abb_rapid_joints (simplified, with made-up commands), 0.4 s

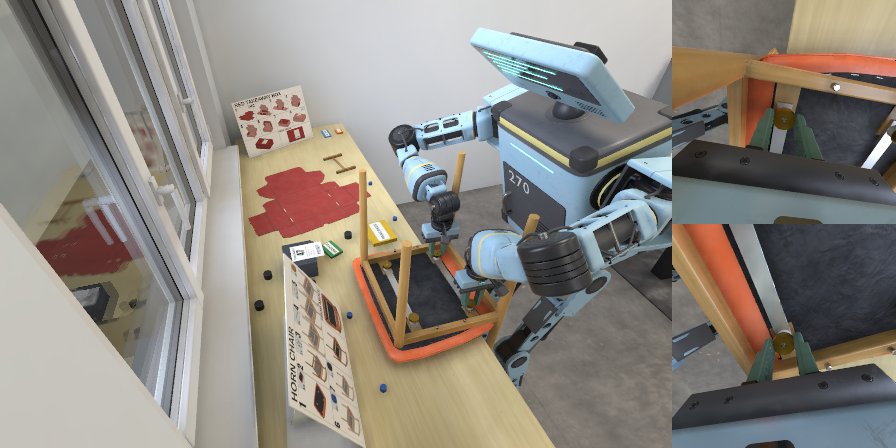R joints 90 32 -106 125 63 -80 13, 305 -107 73, 0 -1 -100, 99 -10 0, 27. L joints 115 21 -133 126 69 -54 -164, 305 117 75, 0 1 -100, 100 -5 0, 28. Torso joints 472. Base. Camera 807 709 945, -15 -77 -62, -97 24 -6
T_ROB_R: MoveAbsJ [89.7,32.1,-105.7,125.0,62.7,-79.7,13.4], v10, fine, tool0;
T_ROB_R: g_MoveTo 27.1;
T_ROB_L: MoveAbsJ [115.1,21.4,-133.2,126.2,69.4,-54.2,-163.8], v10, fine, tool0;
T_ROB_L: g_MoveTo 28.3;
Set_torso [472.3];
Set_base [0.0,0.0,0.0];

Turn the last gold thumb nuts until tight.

T_ROB_R: MoveAbsJ [93.2,31.1,-109.5,125.2,63.6,-76.6,-12.5], v40, fine, tool0;
T_ROB_R: g_MoveTo 38.1;
T_ROB_L: MoveAbsJ [112.4,23.8,-129.7,126.2,69.3,-57.9,-138.3], v40, fine, tool0;
T_ROB_L: g_MoveTo 43.3;
